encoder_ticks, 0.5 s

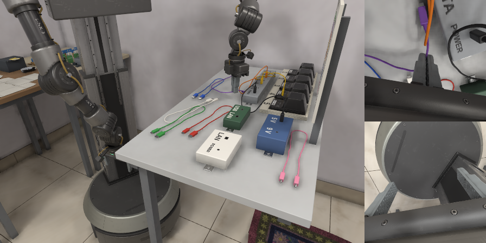R joints 21 -3 -123 39 -27 -16 8, 130 -71 506, -20 6 -98, -76 -64 11, 110. L joints 54 66 -92 110 -61 -24 31, 347 433 841, 0 0 -100, 99 -12 0, 2. Torso joints 856. Base. Camera 1084 -253 1239, -76 43 -48, 51 86 -4
2292,2013,644,2487,1737,1864,2144,110,2667,2804,1006,3299,1354,1772,2396,2,856,0,0,2048

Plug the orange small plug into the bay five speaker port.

2292,2013,645,2486,1737,1864,2144,110,2693,2825,1032,3310,1310,1800,2519,0,856,0,0,2048
